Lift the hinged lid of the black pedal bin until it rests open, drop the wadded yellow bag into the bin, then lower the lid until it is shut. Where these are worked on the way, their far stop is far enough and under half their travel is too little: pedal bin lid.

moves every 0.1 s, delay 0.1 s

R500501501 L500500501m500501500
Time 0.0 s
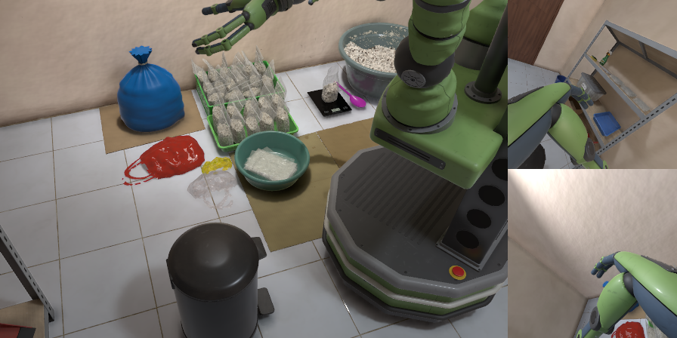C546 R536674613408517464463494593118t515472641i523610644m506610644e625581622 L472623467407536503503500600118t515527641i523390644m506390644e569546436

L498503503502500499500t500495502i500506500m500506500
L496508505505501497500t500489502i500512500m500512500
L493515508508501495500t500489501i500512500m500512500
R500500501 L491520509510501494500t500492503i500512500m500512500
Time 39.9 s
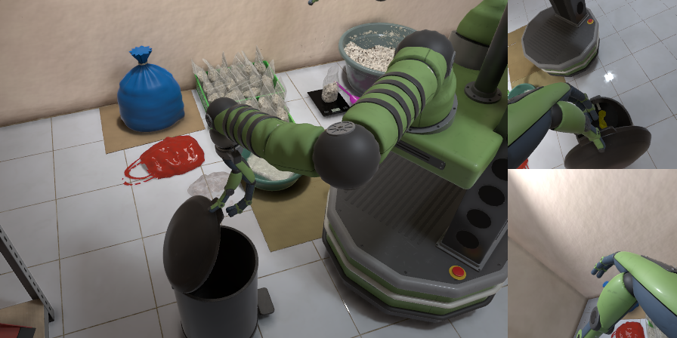C546 R536674613408518464463494593118t515472641i523610644m506610644e625581623 L479728434452580464423442474038t515484647i523431644m506431644e532629381

Re500500500 L538547515494493514500t500503500e498542500
L535550513494493515500e497552503
L530552512495492516500e501560503
L524550510496493515500e503560506
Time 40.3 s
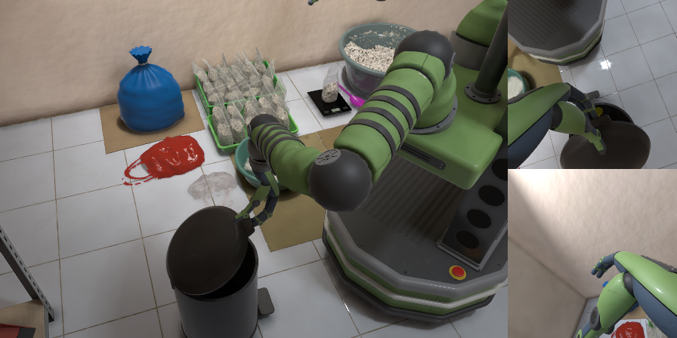C546 R536674613408518464463494593118t515472641i523610644m506610644e626581623 L492745438443567453437427472041t515487646i523431644m506431644e532643381

L519544509497494514500e505555508
L513538507497496512500e506547508
L510532505497496511500
L507527503498497509500
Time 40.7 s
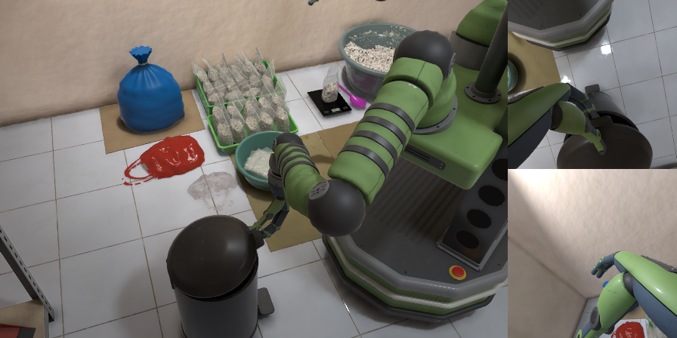C546 R536674613408518464463494593118t515472641i523610644m506610644e626582623 L498760440436555447453417471042t515487646i523431644m506431644e533664383

L505523503498497507500m500501500
L503518502499498505500
L502514502499499504500
L502510501499499504500i500501499
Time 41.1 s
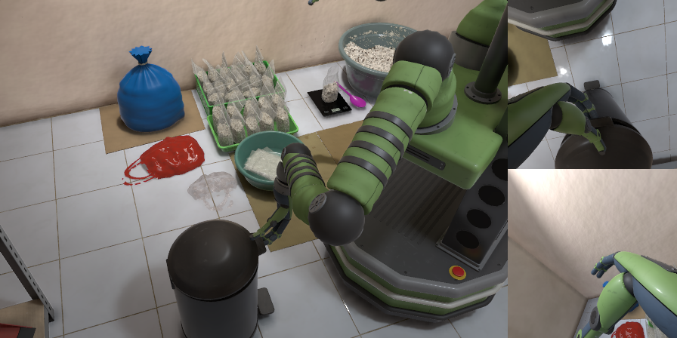C546 R536674613408518464463494593118t515472641i523610644m506610644e626582623 L500768441433548443462412472042t515487646i523431644m506431644e535675386

L501508501
L501506501500499502500
L500505500
L501504500500499502500
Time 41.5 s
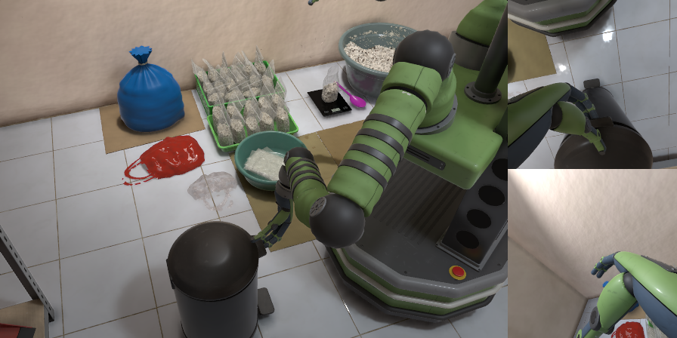C546 R536674613408518464463494593118t515472641i523610644m506610644e626582623 L500771441432545442465411472041t515487646i523431643m506431644e536678387

L500504501
L501504501
L500504501499500501500
L501504501
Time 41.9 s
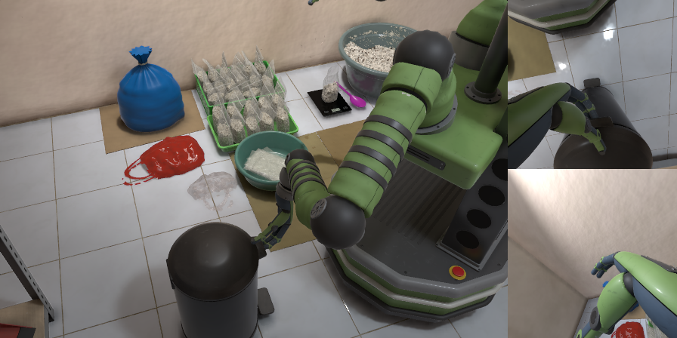C546 R536674613408518464463494593118t515472641i523610644m506610644e626582623 L500772441432544442467410472041t515487646i523431643m506431644e536680387

L501504501499500502500
Li500501501
Li500500501
hold
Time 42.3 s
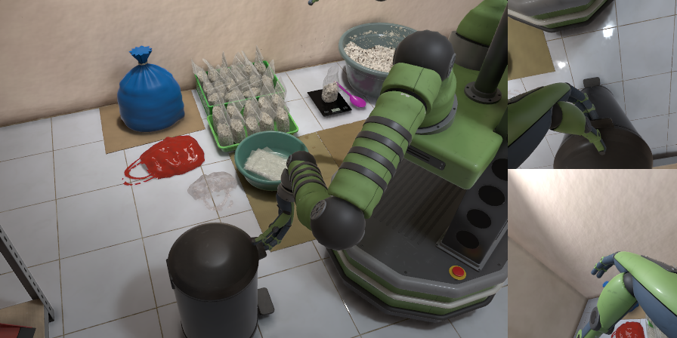C546 R536674613408518464463494593118t515472641i523610644m506610644e626582623 L500774441431542441468409472041t515487646i523432644m506431644e536681388

hold
L511499505t500505500i500494500m500494500
L523498510t500511499i500489500m500489500
L534495516t500515498i500485500m500485500
L537492520t500517497i500483500m500484500
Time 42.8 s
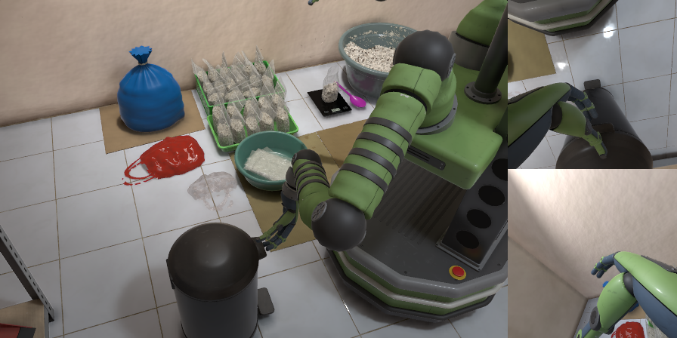C546 R536674613408518464463494593118t515472641i523610644m506610644e626582623 L505773443431542441468409472057t515495646i523423644m506423644e537683388

L533489522t500516499i500483500m500483500
L526488522t500513499i500487499m500486500
L517489519t501504500
L511490515t500505499
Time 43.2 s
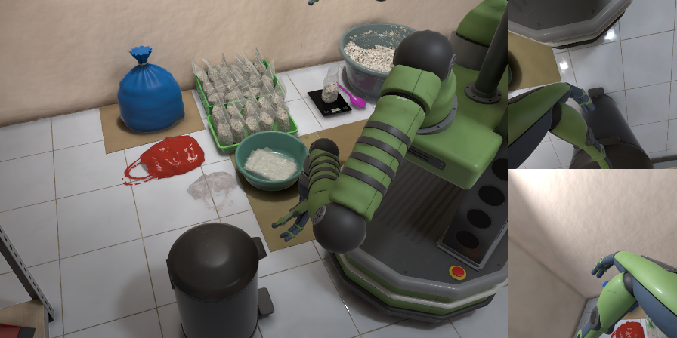C546 R536674613408518464463494593118t515472641i523610644m506610644e626582623 L517769451431542441468409472095t515513644i523403644m506403644e538689391

L506494509t500504499i500499500
hold
hold
Lt500501498
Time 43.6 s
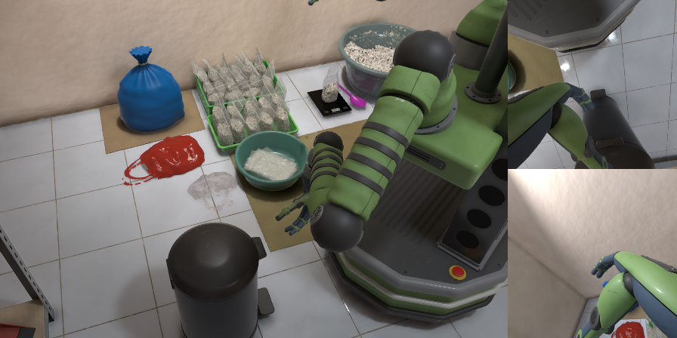C546 R536674613408518464463494593118t515472641i523610644m506610644e626582623 L519767454431542441468409472100t515516644i523402644m506401644e538692394

hold
hold
hold
L500500501
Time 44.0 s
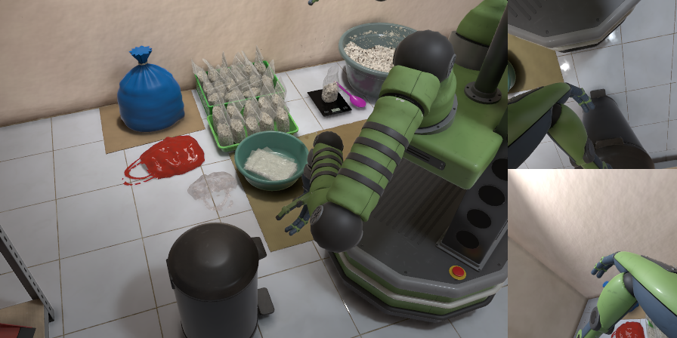C546 R536674613408518464463494593118t515472641i523610644m506610644e626582623 L519767453431542441468409472100t515517643i523402644m506401644e538692394

hold
hold
hold
hold
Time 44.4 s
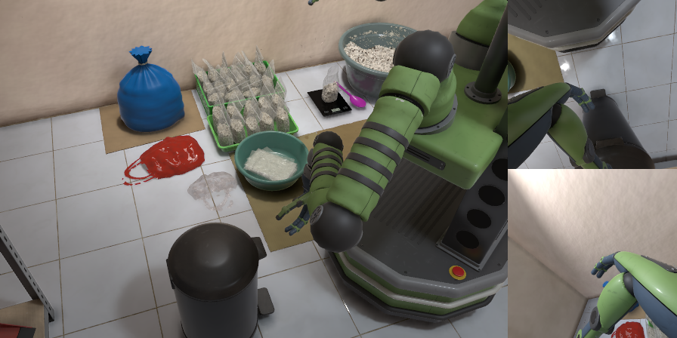C546 R536674613408518464463494593118t515472641i523610644m506610644e626582623 L519768454431542441468409472101t515517643i523402644m506401644e538692394

hold
hold
hold
hold
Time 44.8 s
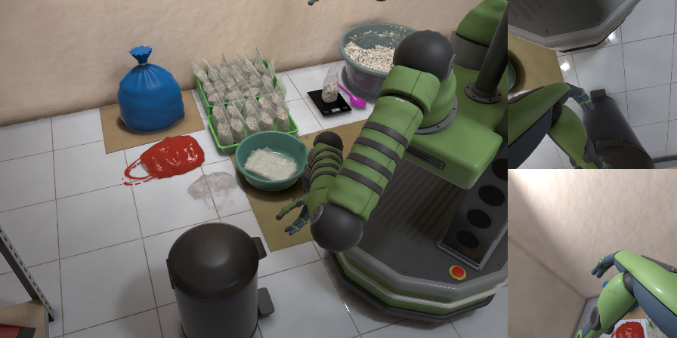C546 R536674613408518464463494593118t515472641i523610644m506610644e626582623 L519768454431542441468409472101t515517643i523402644m506401644e538692394

done
